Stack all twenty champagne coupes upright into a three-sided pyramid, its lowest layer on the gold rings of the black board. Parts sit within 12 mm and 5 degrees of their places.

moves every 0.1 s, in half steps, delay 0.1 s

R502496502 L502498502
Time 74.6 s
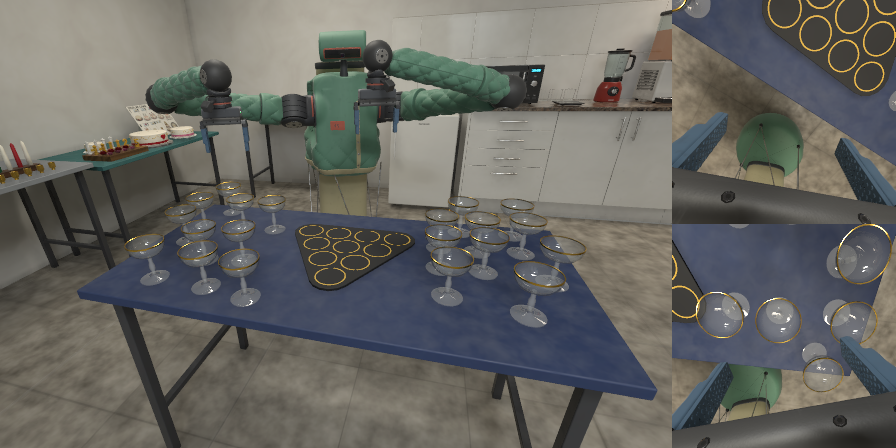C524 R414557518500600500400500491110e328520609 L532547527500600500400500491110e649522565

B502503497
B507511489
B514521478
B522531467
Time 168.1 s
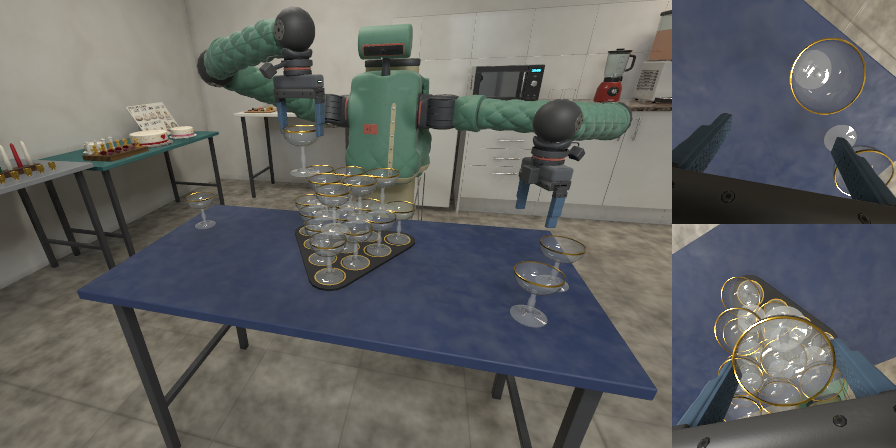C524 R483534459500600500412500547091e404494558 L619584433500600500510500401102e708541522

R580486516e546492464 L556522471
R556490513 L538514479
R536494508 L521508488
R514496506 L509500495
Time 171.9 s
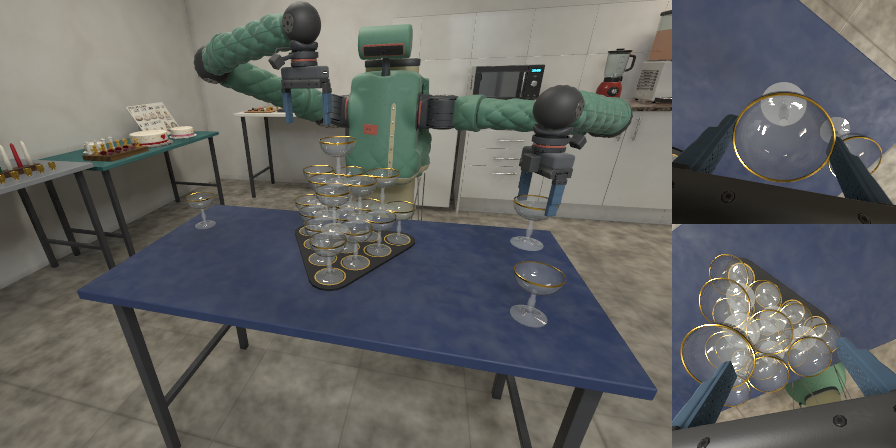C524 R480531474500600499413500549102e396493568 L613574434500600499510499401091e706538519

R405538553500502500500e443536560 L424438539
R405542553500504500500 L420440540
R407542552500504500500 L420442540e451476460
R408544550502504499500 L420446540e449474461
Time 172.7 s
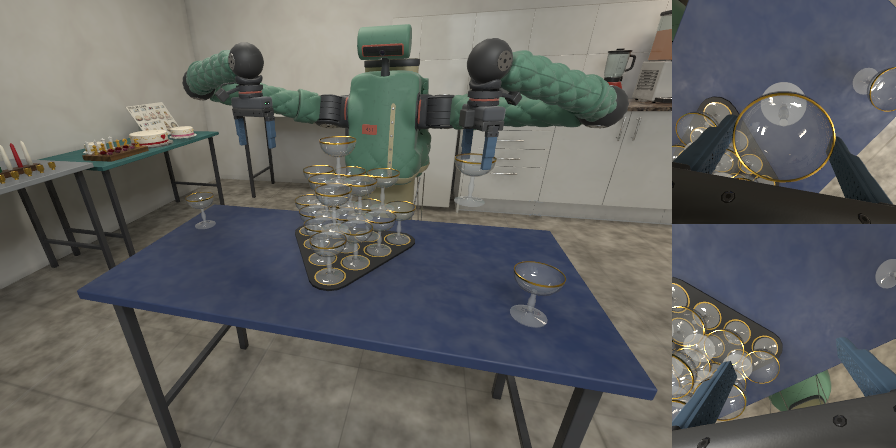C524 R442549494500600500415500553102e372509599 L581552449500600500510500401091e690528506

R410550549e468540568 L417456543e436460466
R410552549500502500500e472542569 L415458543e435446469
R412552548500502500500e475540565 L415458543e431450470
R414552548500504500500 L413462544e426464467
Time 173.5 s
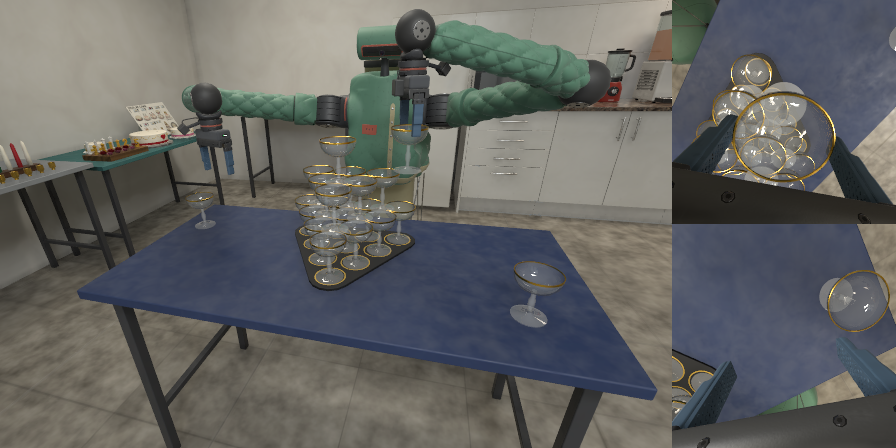C524 R404573514500600500417500556102e360525632 L544536467500600499510499401091e664512494

R418554547500504500500 L415480543e416482474
R424548541 L426486538e423486479
R433542536501504502500 L435488533e432488482
R455530525 L457492525
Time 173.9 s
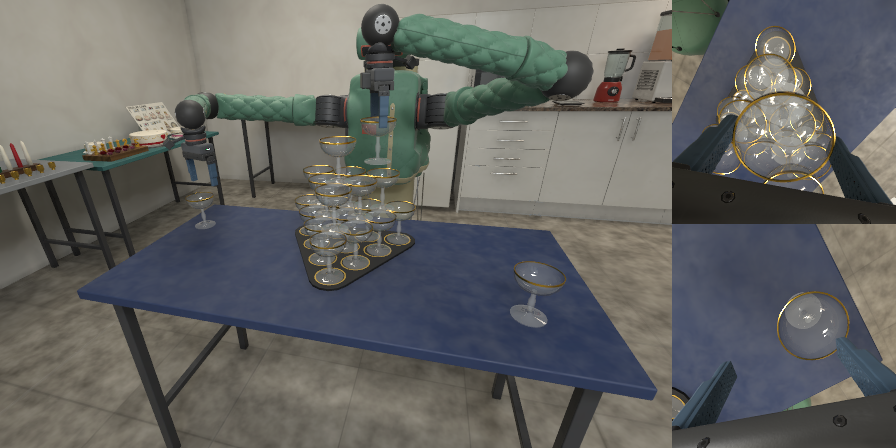C524 R387584523501600500419501558102e358532647 L526533475500600499510499401091e649507490

R473516516 L475496515
R490506509 L492498509
hold
hold
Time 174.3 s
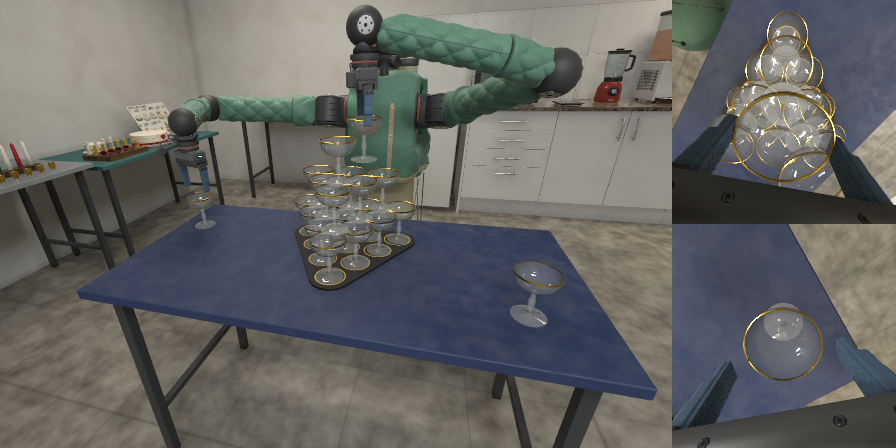C524 R379590527500600500419500559102e358534652 L519533479500600500510500401091e643505488

hold
R501496502 L501496502
hold
R502496501 L504496501
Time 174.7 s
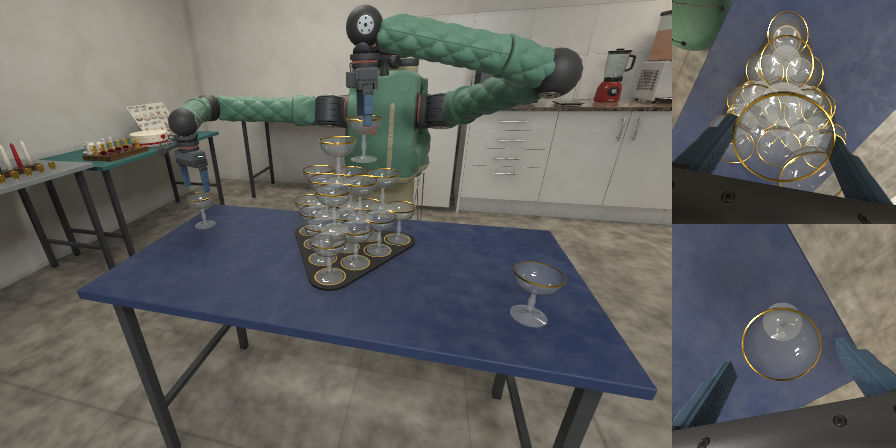C524 R379590527500600500419500559102e358534652 L519532479500600500510500401091e642505488

R506494498 L506496500
hold
hold
hold
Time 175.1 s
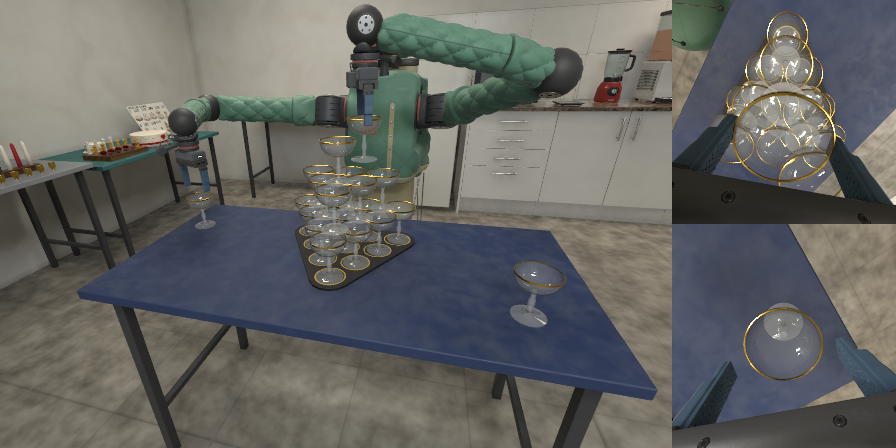C524 R380589526500600500419500559102e358534651 L520532479500600500510500401091e643505488

R503512503 L503512503
R505526503 L503526503
R505538503 L504538501
R502538501 L504538501
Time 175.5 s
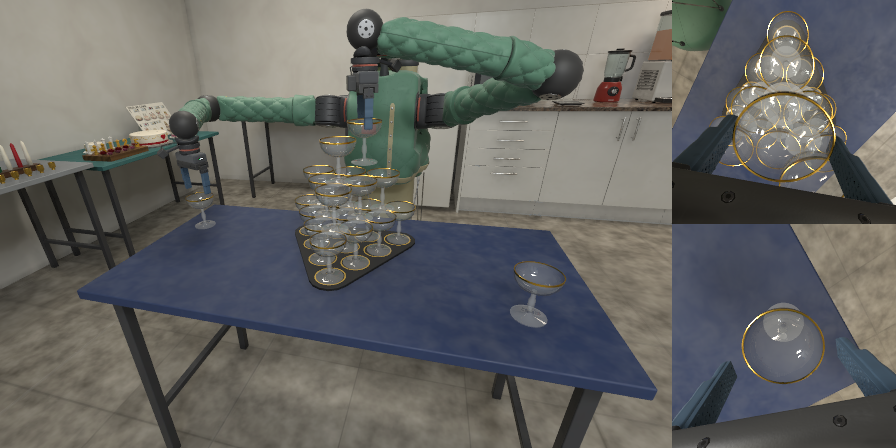C524 R380592527500600500419500559102e358535651 L520535479500600499510499401091e643507488

R502532501 L502532501
R502520501 L503520503
R502508501 L501508504
R502502501498500501485 L502504501500500500511
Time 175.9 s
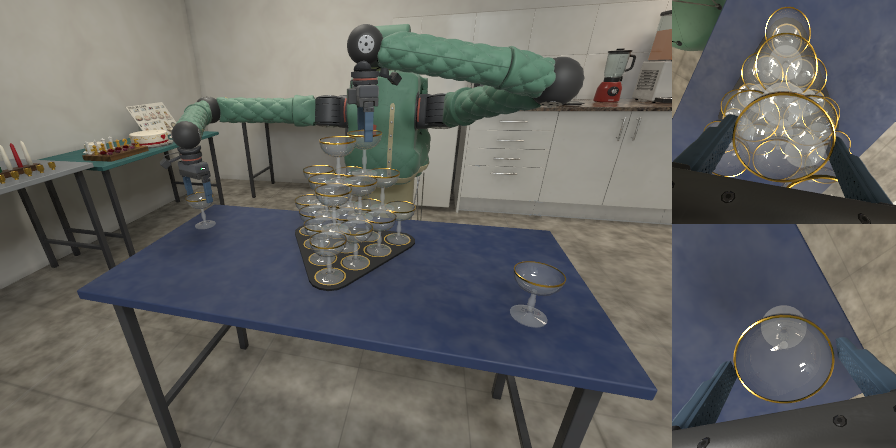C524 R380600527500600500419500559102e358536651 L520542479500600500510500401091e644511487

R502500501
R501500502
hold
R501498502 L502496501
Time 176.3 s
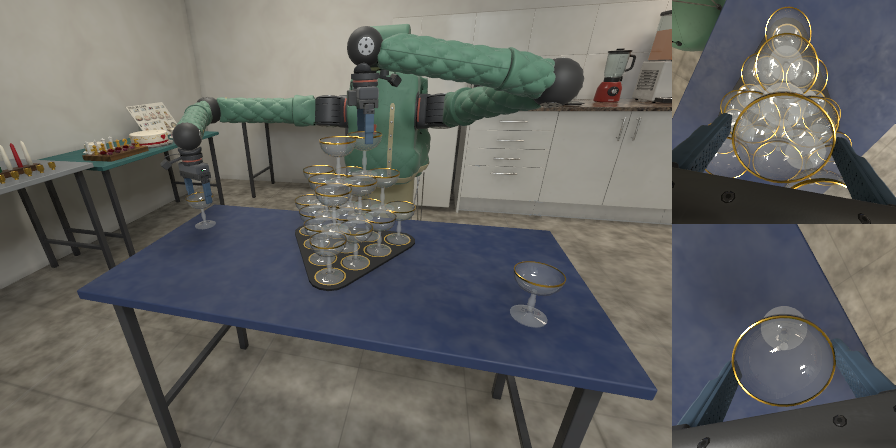C524 R380600527500600500419500559091e358536651 L520543479500600500510500401102e644511487

R502488501500500500495 L501486502
R504474501 L502472501
R517452495 L506456500
R535432490500502500500e501478468 L513444494
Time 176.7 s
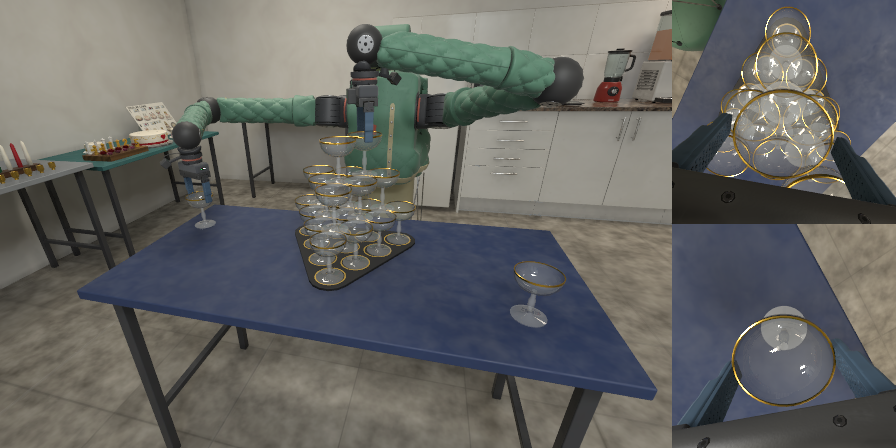C524 R380599527500600500419500559091e358536652 L519541479500600500510500401102e643510487

R556420484500506500500 L531448477
R567418479500512500500 L550466456e527474515
R576422474500522500500 L566486439e544470523
R578422473500528500500 L575498428e547492518
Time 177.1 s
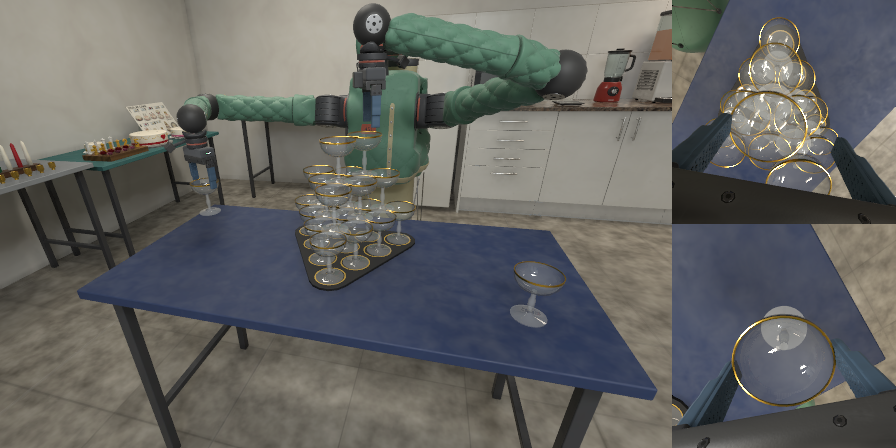C524 R390585523500600500422500562091e358532646 L525532474500600500510500401102e647505490

R582426474500534500500 L578512423e545520510
R583428472500536500500 L578524425e542532507
R583432472500538500500 L577528428500500500500e539536505
R586432473500538500500 L575532428e535534505
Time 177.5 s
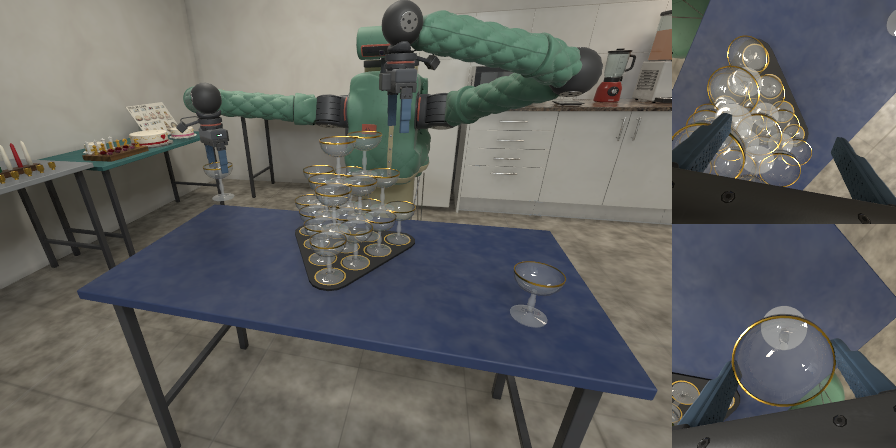C524 R406570518499600500439500579091e360525635 L540534458500600500510500401102e659506493

R586436473500540500500 L574536431e533534505
R586438473499538498500 L572540433e526530505
R589438470499538498500 L572542431
R591442469500538500500e531450420 L572544431
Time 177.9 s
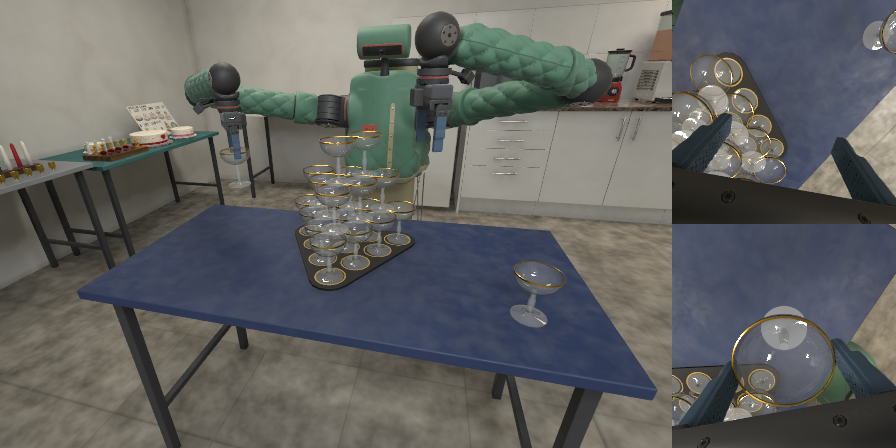C524 R424557511500600500463500593091e363516621 L555542443500600500510500401102e668512496

R594446471500540500500e535450419 L570548434
R594448471500538500500e537452420 L569550436
R595448470500538500500e543454417 L569554436
R595452468500538500500e547452418 L569558436
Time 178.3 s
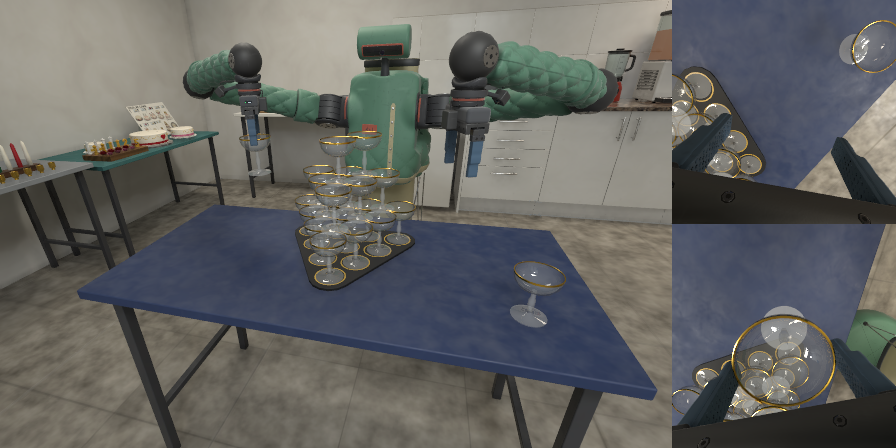C524 R442546505500600500490500600091e370506607 L569553429500600500510500401102e674518498

R595458468498540501500e550456421 L564558440
R597458468498540501500e556454419 L563560438
R597464470500538500500e558458421 L562562440
R597468468500538500500e561460422 L560564441
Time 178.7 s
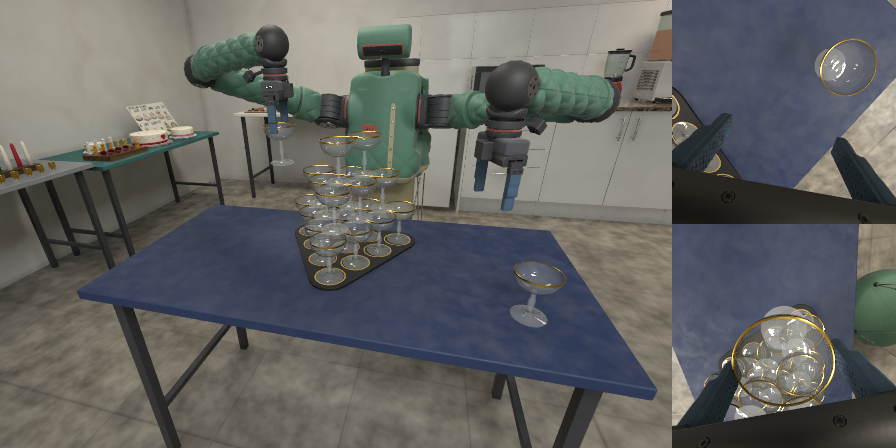C524 R463537498499600500519500598091e380495592 L583566415500600500510500401102e678524499

R599476469499538498500e565462423 L559566443
R599480467499538498500e569464424 L555566446
R588488472500534500500 L549560453
R576492476498532501500 L542554459
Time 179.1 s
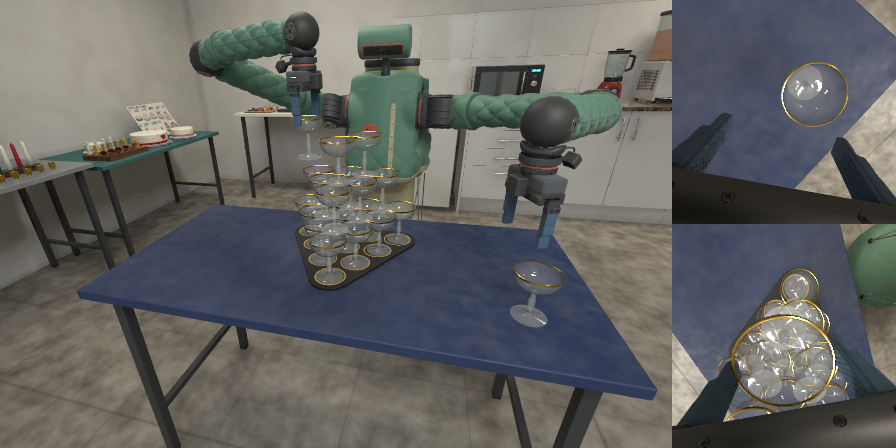C524 R483533490500600501545500589091e392486578 L596580403500600501510501401102e679530499

R554496484498526501500 L528538473
R533498492499518498500 L516522485
R512496499499508498500 L505506496
R501496502
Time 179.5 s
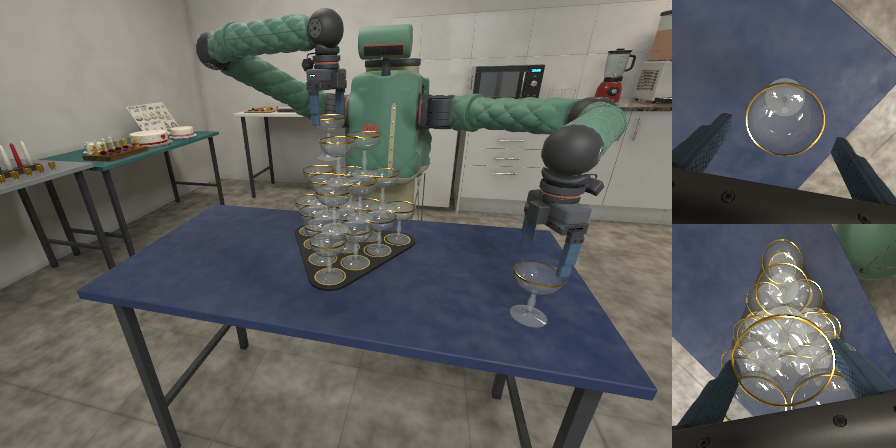C524 R496532486499600501561500579091e401481570 L603590396500600500510500401102e679534498

hold
hold
hold
hold
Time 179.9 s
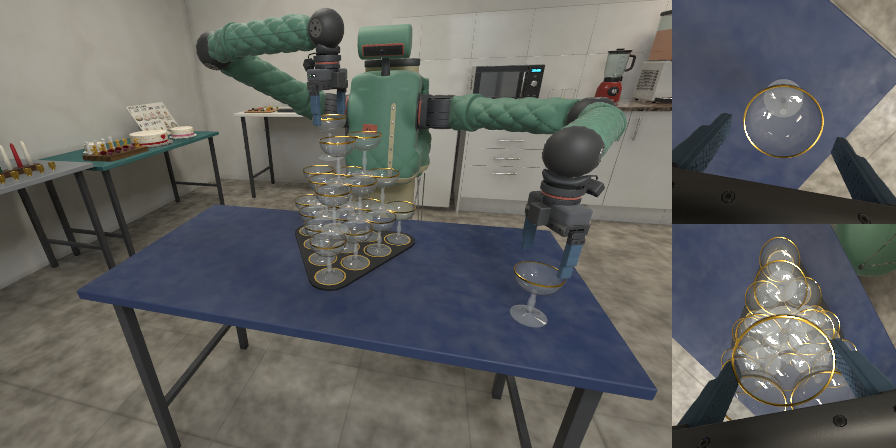C524 R496532486500600500562500579091e401481570 L603590396500600500510500401102e679534498

hold
R497498505 L497494503
hold
R497496503
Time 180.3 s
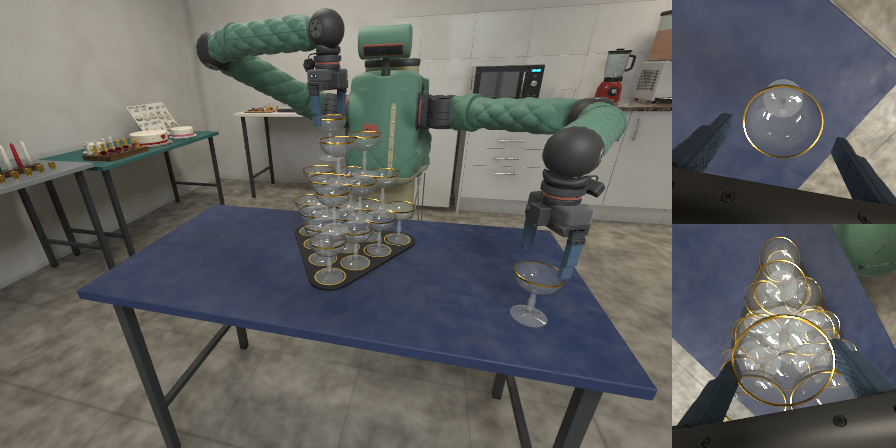C524 R496533486500600500562500579091e401482570 L603590396500600500510500401102e679534498

hold
R499496502
R499504502 L499504502
R499518502 L497516503
R499530502500502500500e504516484 L497530503
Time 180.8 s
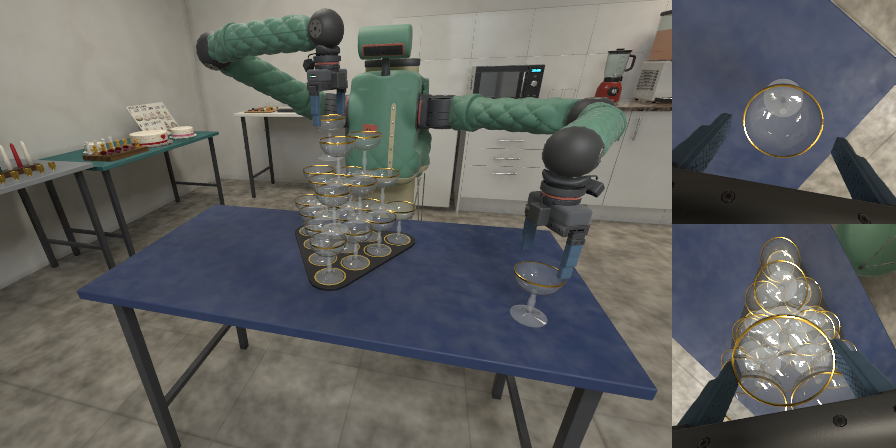C524 R496533486500600500562500579091e401482570 L603590396500600500510500401102e679535498

R499538502e502518485 L496538501
R499536502e501520483 L499536502
R499528502e501520483 L499526502
R499514502 L499512502
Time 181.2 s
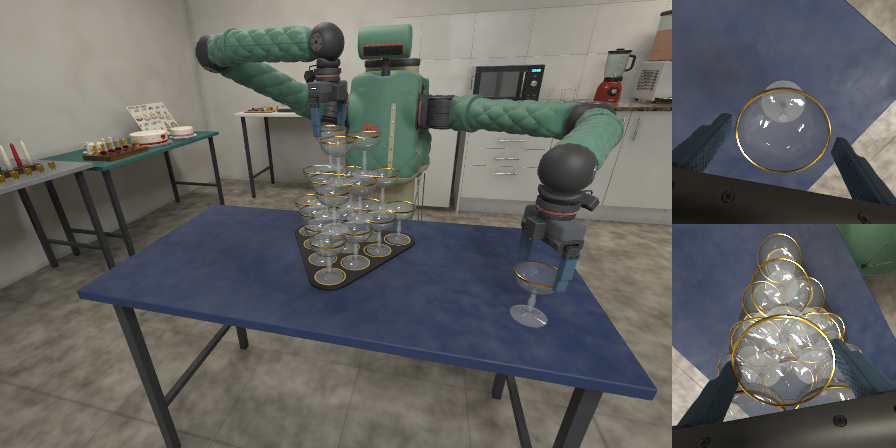C524 R496541486500600500562500578091e400484569 L602598396500600500510500401102e679538498

R499504504 L499504502
R499500504500500500511 L499498502500500500485
R499498502 L499498502
L499498502
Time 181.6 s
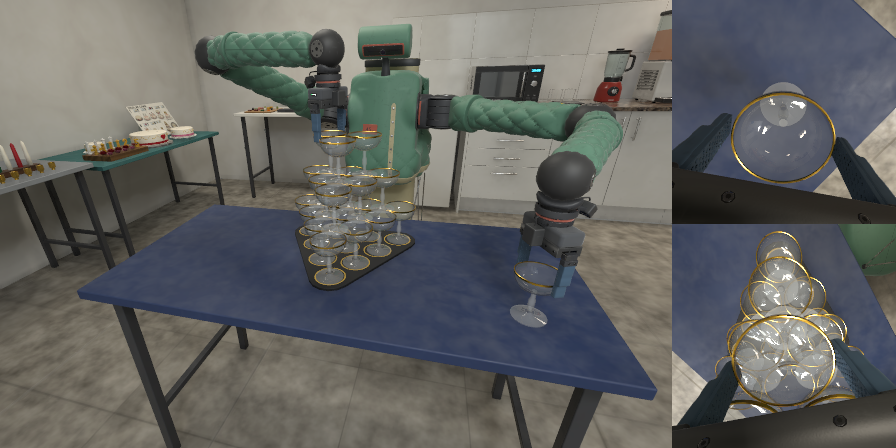C524 R496543486500600500562500578091e400485568 L602601396500600500510500401102e679538498

hold
R499496502 L499492502
R499492502 L499482502500500500496
R499484502 L490460509
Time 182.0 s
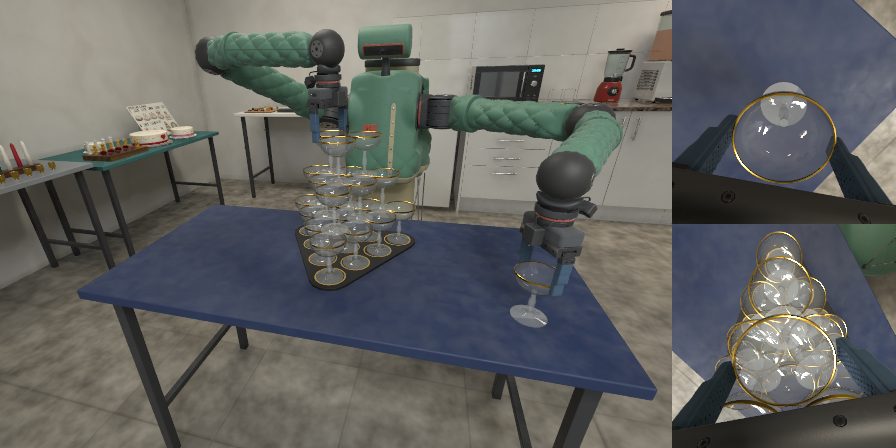C524 R496543486500600501562500578102e400485568 L602601396500600500510500401090e679538498

R499478504 L479436521
R499472504 L465418531
R497468505 L455410540
R493468504 L448408544e476466488
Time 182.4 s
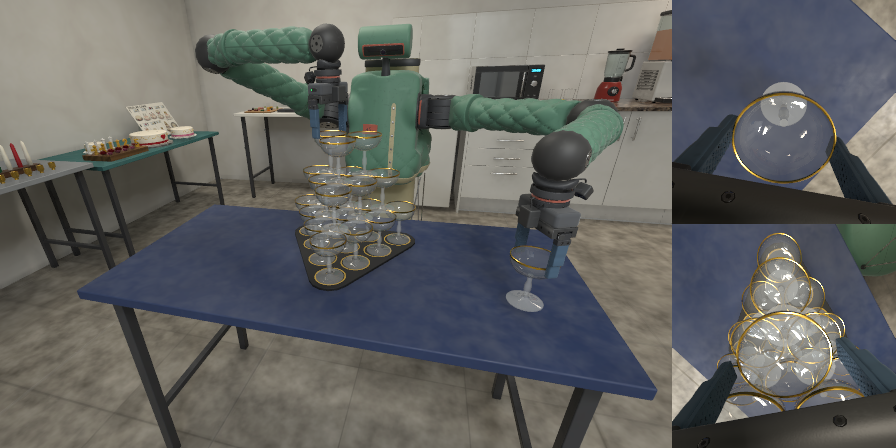C524 R496540486500600500562500578102e400484569 L599590399500600500510500401090e679535498

R487472504 L444406545
R477476507 L443408548
R467478508e489500512 L442410550
R457482510 L440412553
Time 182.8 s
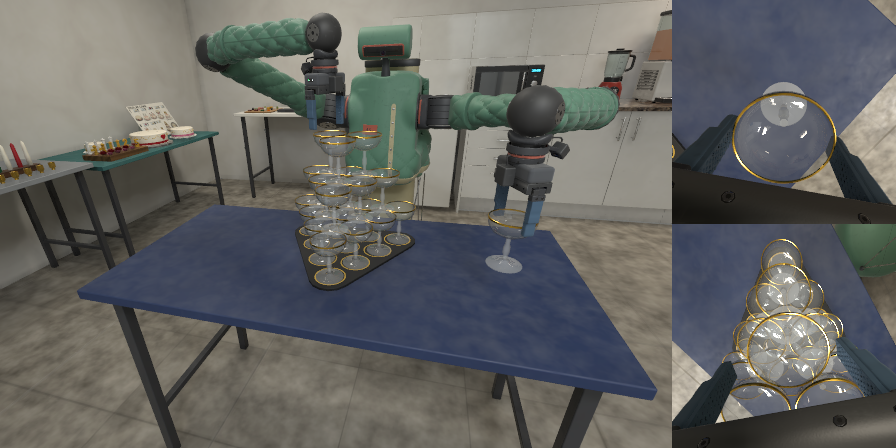C524 R494534486500600501562500578102e400483571 L588572408500600500510500401090e677527498

R448484513 L438412553
R441490513 L438418553
R441494511 L436416552
R441496513 L436420554e459462487
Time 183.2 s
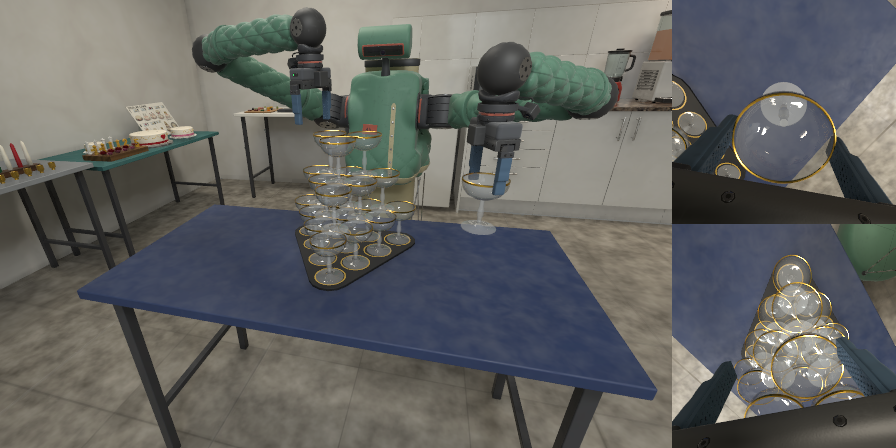C524 R484531488500600500562500578102e394484577 L575555418500600500510500401090e673520497

R439498513 L435420554
R440498515e474516526 L433422557
R439500513e474516526 L432424559
R441500513e476518524 L434426559
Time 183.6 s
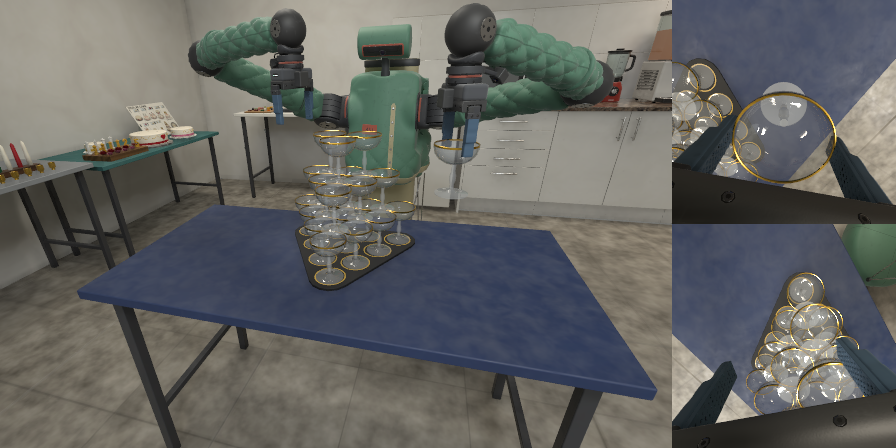C524 R471531490500600500562500578102e388487585 L562539429500600500510500401090e667511495

R441504513e476522524 L431428557
R443504512 L429432558e445442497
R441502513 L427432563e442434500
R439502513 L427434565e441446498
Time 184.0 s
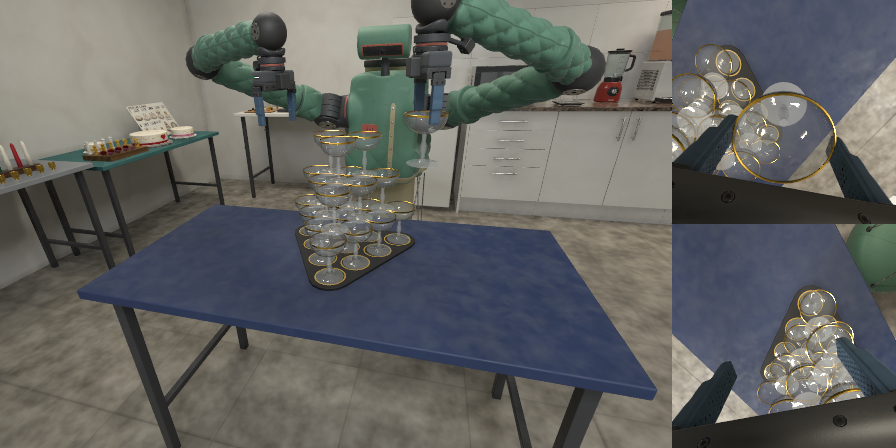C524 R459532492500600501562500578102e382490592 L547525441500600500510500401090e658501494

R442504515498500501500 L423440566e435464492
R443506512 L425446563e435450500
R445506512 L423450566e434438509
R451504510 L424454568e433448507
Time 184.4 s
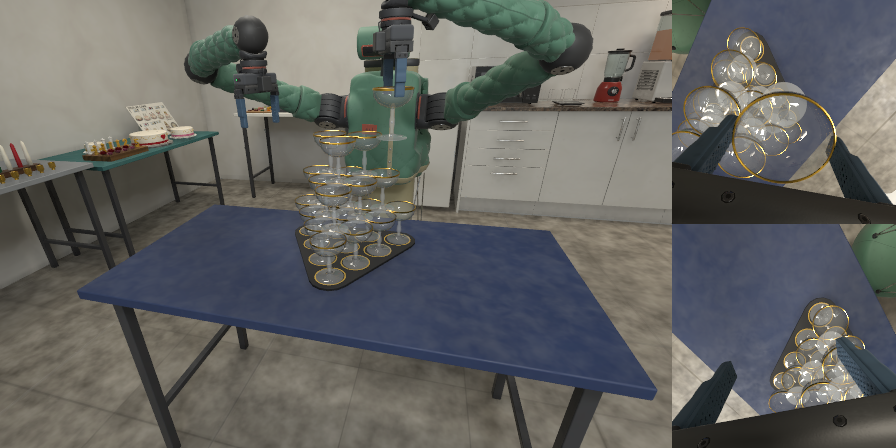C524 R446534495500600500562500578102e377493600 L531513454500600500510500401090e647489495

R457502510 L421462571e429466500
R467500508 L426472567e430478495
R474502505 L432484561e434484494
R483500505 L447492549
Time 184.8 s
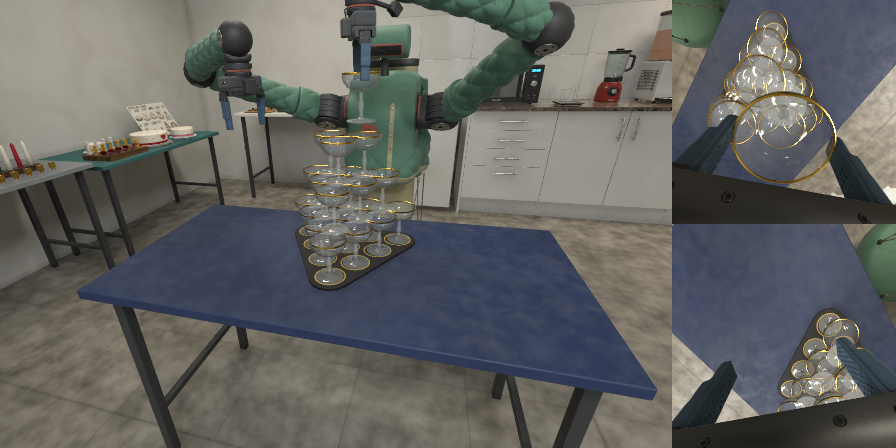C524 R437535497500600500562500578102e373497605 L515505468500600500510500401090e635479497

R488498503 L464496533
R497498503 L483498520
L496496507
hold
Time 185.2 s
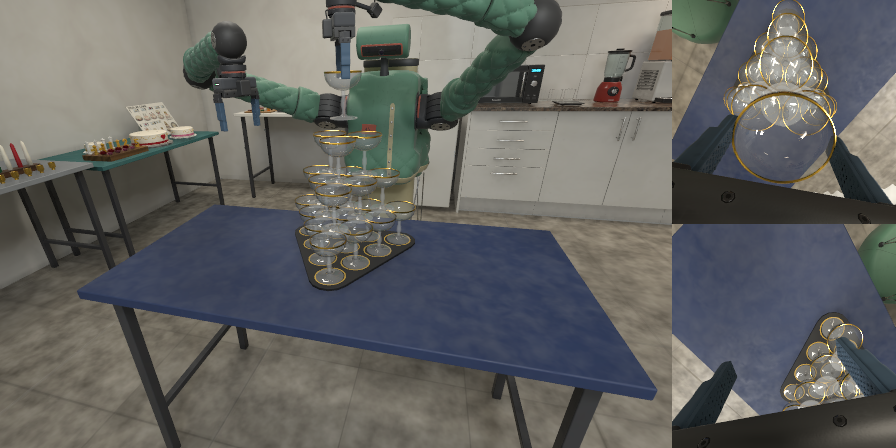C524 R433536497500600500562500578102e372498607 L506505475500600500510500401090e628477497

R502496501
hold
hold
hold
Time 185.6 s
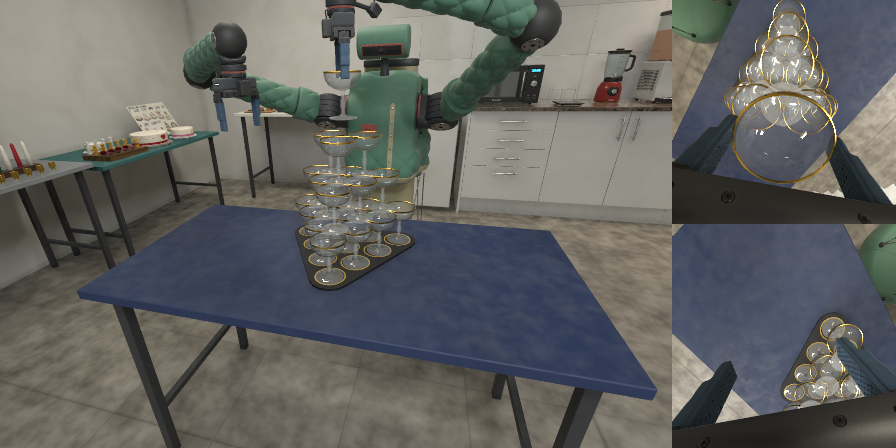C524 R433536497500600500562500578102e372498607 L506505476500600500510500401090e627477497

R506496500 L507498502
hold
hold
hold
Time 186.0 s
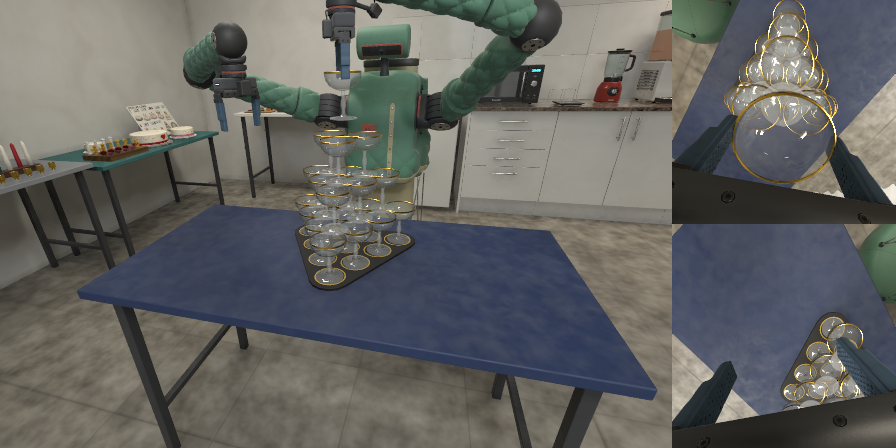C524 R434536497500600500562500578102e373498606 L506505476500600500510500401090e628477497

hold
L502510501
L503524503
L504538501
